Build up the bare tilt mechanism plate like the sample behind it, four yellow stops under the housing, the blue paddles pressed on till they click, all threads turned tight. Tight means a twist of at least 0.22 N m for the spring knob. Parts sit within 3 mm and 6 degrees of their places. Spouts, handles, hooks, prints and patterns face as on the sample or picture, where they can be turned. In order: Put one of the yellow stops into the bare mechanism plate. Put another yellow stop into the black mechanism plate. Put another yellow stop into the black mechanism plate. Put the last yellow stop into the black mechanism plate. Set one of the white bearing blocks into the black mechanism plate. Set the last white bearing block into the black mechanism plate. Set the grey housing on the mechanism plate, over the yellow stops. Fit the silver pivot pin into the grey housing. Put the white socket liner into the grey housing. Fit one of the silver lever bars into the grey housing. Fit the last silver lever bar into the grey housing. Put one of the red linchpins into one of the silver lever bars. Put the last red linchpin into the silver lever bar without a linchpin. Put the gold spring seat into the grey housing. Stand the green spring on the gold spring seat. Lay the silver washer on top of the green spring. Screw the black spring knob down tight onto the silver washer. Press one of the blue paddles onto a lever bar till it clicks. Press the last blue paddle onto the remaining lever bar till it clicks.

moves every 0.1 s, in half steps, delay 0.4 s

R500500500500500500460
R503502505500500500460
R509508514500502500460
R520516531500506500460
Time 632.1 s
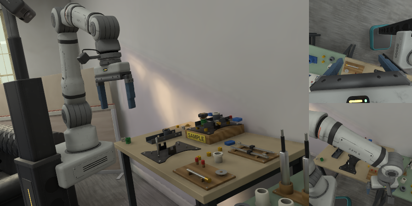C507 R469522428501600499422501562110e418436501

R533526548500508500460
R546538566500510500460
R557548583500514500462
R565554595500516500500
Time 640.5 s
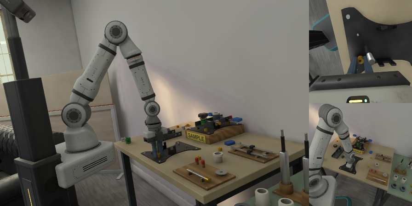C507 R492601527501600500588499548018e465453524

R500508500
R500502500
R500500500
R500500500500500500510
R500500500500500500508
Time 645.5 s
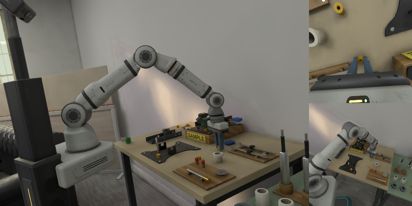C507 R564598525501600500469500595017e491481522

R397454524500436502500
R389450523500432502500
R387450524500432502500
R387450524500430500500
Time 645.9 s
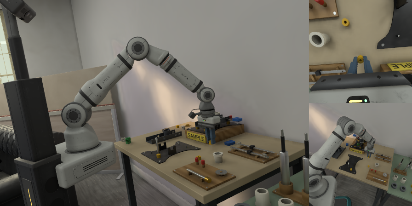C507 R553591528502600500448501585017e485473523

R389450524500430502500
R389454524500432502500
R393458523500434502500
R400468523500438502500
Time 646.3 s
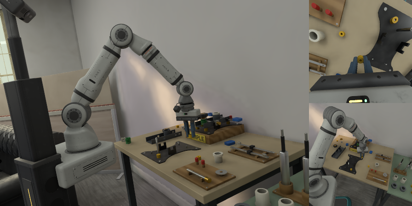C507 R527580533502600500411502545017e464453525

R408482520500442502500
R421500519502450502500
R431514517502456500500
R442532513500464500500
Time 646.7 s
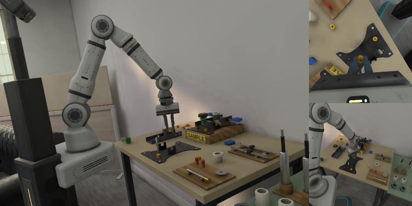C507 R505571538501600500400501498017e445442526

R451546510500470500500
R462562509500476502500
R472572507500482500500
R483572503500490500500
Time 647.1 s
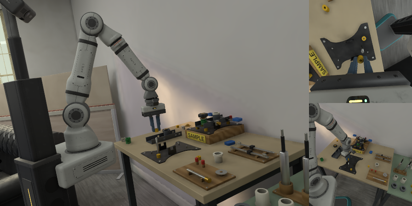C507 R490574542501600500406502466017e438439527

R491564502500494500500
R496546501
R498530500
R500514500
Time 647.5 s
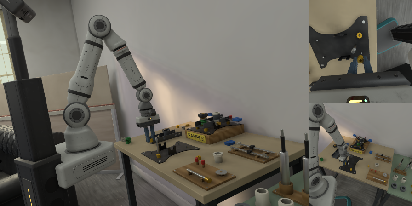C507 R483588543501600500412501453017e448444532

hold
hold
hold
R498506502
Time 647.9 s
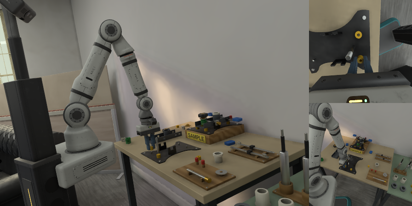C507 R483596543501600500412501452017e456448534

R497514504
R498518502
R500516500
R500518500
R500522500
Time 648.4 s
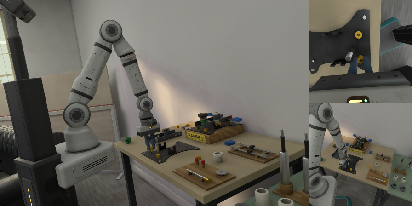C507 R483597543501600500412501452017e457449535

R500522500
R500520500
R500518500
hold
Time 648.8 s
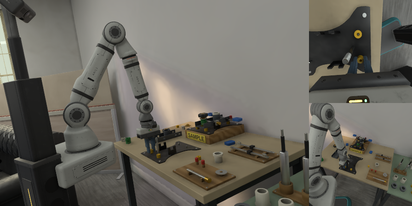C507 R482600543501600500412501452017e460452536

hold
R500510500
R500502500
hold
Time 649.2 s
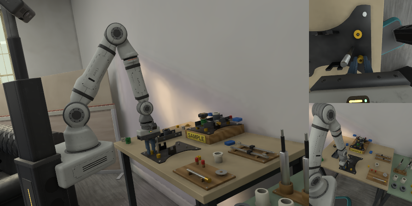C507 R482601543501600500412501452017e461452536

R500500500502500500510
hold
R500500500500500500500
hold
R500498500
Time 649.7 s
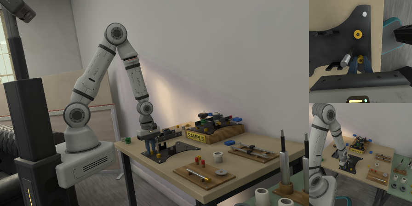C507 R482601543501600500412501452017e461452536

R500490500
R500478500
R500458500
R502440498500502500500
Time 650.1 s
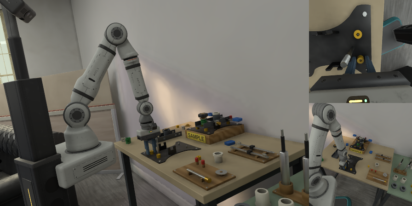C507 R482601543501600500412501452027e461452536

R507424493500506500500
R514418491500508500500
R522424484500514500500
R531436478500518500508
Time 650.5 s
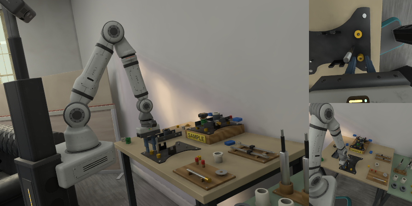C507 R483596543501600500412501452027e456449535

R540454471500524500500
R549470467500528500500
R557488460500534500500
R566504454500540502500
